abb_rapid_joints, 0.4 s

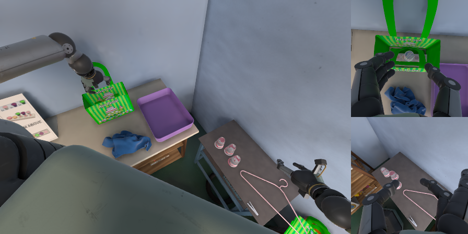R joints -48 79 4 127 3 -29 161, 464 -362 182, 75 12 -65, 16 -99 0, 46, tips 0 -33 145, 23 103 129, 0 31 146, -23 102 129. L joints 103 87 -111 101 -68 -26 -120, 490 626 269, 31 36 -88, 76 -65 0, 66, tips 0 43 145, 23 -41 146, 0 -41 147, -23 -41 146. Torso joints 833. Base. Head 22 55. Camera 120 28 789, 53 21 -82, 38 -93 0
T_ROB_R: MoveAbsJ [-48.4,79.0,3.5,127.4,2.7,-29.0,161.2], vmax, fine, tool0;
T_ROB_R: g_MoveTo 46.0;
T_ROB_R: Set_thumb [0.0,-32.5,144.8];
T_ROB_R: Set_index [23.0,102.8,128.6];
T_ROB_R: Set_middle [0.0,31.1,146.4];
T_ROB_R: Set_ring [-23.0,102.4,129.2];
T_ROB_L: MoveAbsJ [103.0,87.0,-110.6,100.6,-68.1,-25.9,-120.2], vmax, fine, tool0;
T_ROB_L: g_MoveTo 66.5;
T_ROB_L: Set_thumb [0.0,43.2,145.0];
T_ROB_L: Set_index [23.0,-40.9,146.3];
T_ROB_L: Set_middle [0.0,-41.0,146.7];
T_ROB_L: Set_ring [-23.0,-41.0,146.4];
Set_torso [833.1];
Set_base [0.0,0.0,0.0];
Set_head [22.1,55.1];

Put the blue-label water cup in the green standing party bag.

T_ROB_R: MoveAbsJ [-47.9,79.1,3.1,127.4,2.5,-29.0,161.3], vmax, fine, tool0;
T_ROB_R: g_MoveTo 45.9;
T_ROB_R: Set_thumb [0.0,-32.7,144.9];
T_ROB_R: Set_index [23.0,102.3,128.8];
T_ROB_R: Set_middle [0.0,30.9,146.3];
T_ROB_R: Set_ring [-23.0,103.0,128.8];
T_ROB_L: MoveAbsJ [102.8,92.7,-109.3,117.7,-70.2,-43.3,-111.2], vmax, fine, tool0;
T_ROB_L: g_MoveTo 66.4;
T_ROB_L: Set_index [23.0,-40.7,146.2];
T_ROB_L: Set_middle [0.0,-40.9,146.7];
T_ROB_L: Set_ring [-23.0,-40.2,146.9];
Set_base [0.1,0.0,0.0];
Set_head [22.0,55.1];
